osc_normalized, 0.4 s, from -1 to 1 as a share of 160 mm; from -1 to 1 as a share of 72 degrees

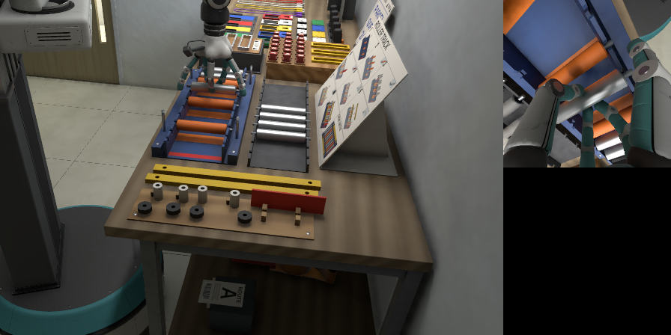R 479 -52 873, -3 -7 -100, 36 93 -7, 23, tips 0 -21 146, 89 -29 145, 10 16 145, -10 16 145, -89 -29 145. Base. Camera 221 -1242 1425, 26 78 -56, 96 -27 6

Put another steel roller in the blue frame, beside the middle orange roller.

[0.002, 0.007, -0.150, -0.003, -0.002, -0.005, 0.89, 0.000, 0.000, 0.000, 0.000, 0.000, 0.000, 0.007, -0.001, 0.001, -0.007, -0.007, 0.000, 0.000, 0.000, 0.000, 0.000, 0.000, 0.000]
